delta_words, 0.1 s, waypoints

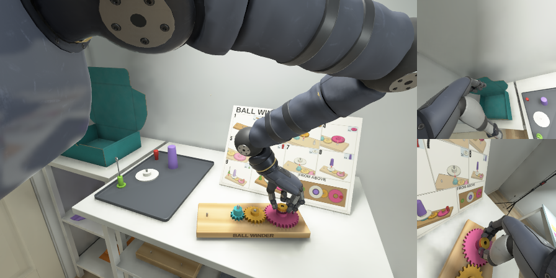R 204 413 504, 0 100 1, 99 0 -13, 20, tips 15 29 124, 24 64 125, 6 65 125, -10 41 58, -21 40 53. L -323 -73 787, 0 100 0, 1 0 -100, 96, tips 15 12 123, 21 -106 124, 4 -106 125, -13 -107 122, -28 -104 102. Camera 476, 0 39 92, 100 0 0

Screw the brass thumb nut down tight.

R up 1 cw 3 open 5t499497500i500503500m500503500r500499502l501500501 L near 1
